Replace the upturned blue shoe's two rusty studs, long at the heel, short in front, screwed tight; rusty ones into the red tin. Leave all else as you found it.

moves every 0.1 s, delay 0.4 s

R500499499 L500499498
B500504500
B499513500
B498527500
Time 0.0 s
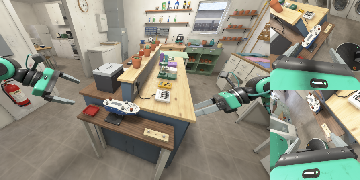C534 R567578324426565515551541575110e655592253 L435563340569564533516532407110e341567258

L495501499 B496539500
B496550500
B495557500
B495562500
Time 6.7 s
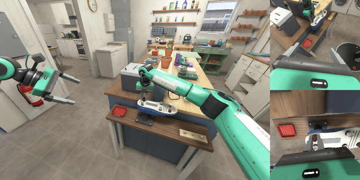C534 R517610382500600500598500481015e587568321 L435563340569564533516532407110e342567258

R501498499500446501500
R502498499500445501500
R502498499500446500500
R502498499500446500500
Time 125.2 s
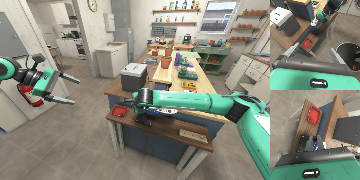C534 R493611366471576558495438579015e600571317 L435563340569564533516532407110e342567258

R465530538486526517500
R471530536488522513500
R479528530491517510500
R489524520495512507500
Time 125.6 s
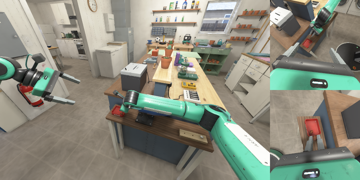C534 R475623379469578555546462580015e581587319 L435563340569564533516532407110e342567258

R496519511497507504500
R500511504499504502500
hold
hold
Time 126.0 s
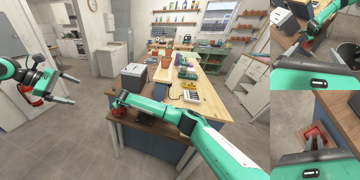C534 R466634392470581551569481570015e566593319 L435563340569564533516532407110e342567258

hold
R500507502
R498515505
R497522505
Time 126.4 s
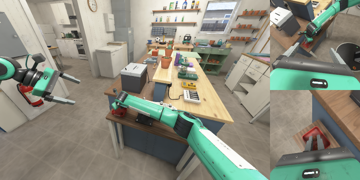C534 R465638394471581551573484567015e562596318 L435563340569564533516532407110e342568258

R497523504
R499520502
R500513499500500500510
R501505498
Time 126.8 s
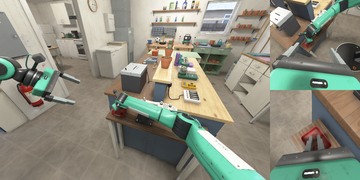C534 R464644396471581551573484567015e559598317 L435563340569564533516532407110e342568258

hold
R501499499
hold
hold
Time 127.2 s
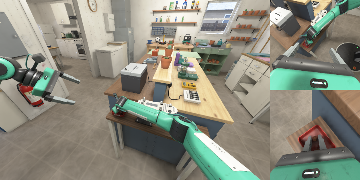C534 R463650396471581551573484567025e557600316 L435563340569564533516532407110e342568258

R502490497
R504480494501499500504
R507470487501498499500
R512464479502496498500
R520463468505492496500
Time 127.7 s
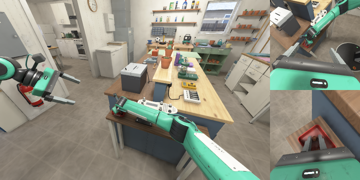C534 R463649396471581551573484567025e558600316 L435563340569564533516532407110e342568258

R529466459508488494500
R536472454510485492500
R541478454510484490500e557485494
R546484456509483487500e554481492
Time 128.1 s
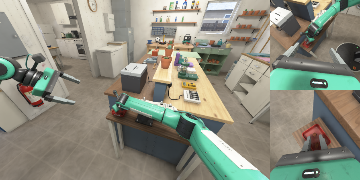C534 R468635387470580553567479571029e569596318 L435563340569564533516532406110e342567258

R551489459508482483500e552476490
R554493461508481481500
R557496464507480479500
R560499467506479477500
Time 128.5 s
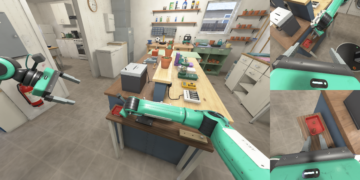C534 R485626368469576558546459579029e593589316 L435563340569564533516532407110e342568258

R562501471506478476500
R563504474506478475500e545470473
R565506476505479474500
R565506478504479473500
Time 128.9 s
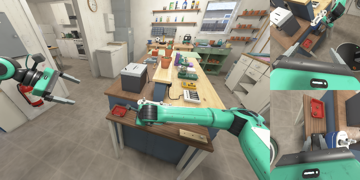C534 R509624353475577558506441581029e615579309 L435563340569564533516532407110e342567258

R566507481503479473500
R567508484502480473500e537479460
R568509486500481474500e534479458
R569509488496481475500e530482456
